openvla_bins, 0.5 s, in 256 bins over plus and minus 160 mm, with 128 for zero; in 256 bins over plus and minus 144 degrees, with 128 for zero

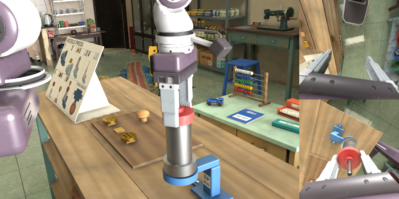R 54 26 594, 6 94 33, -45 32 -83, 59. L -467 -154 809, 6 94 33, -97 13 -19, 94. Base. Camera 1287, -6 -94 -33

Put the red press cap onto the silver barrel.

127 128 128 130 154 137 132 128 128 128 128 128 128 255 128 128 128
